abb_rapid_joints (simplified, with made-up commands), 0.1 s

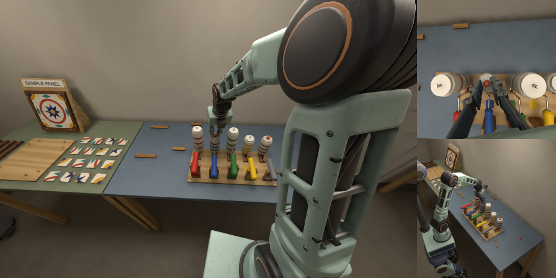R joints -21 19 5 109 -5 33 6, 517 224 187, 30 12 -95, 39 -92 0, 23. Torso joints 397. Base. Camera -1 152 675, 68 14 -72, 21 -98 0
MoveAbsJ [-21.2,19.1,4.7,108.9,-4.6,33.5,6.1], v10, fine, tool0;
g_MoveTo 22.6;
Set_torso [397.4];
Set_base [0.0,0.0,0.0];

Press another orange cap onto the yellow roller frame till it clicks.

MoveAbsJ [-20.6,16.9,4.9,106.8,-4.0,37.8,5.5], v200, fine, tool0;
g_MoveTo 36.4;
Set_base [-0.2,-0.2,0.0];
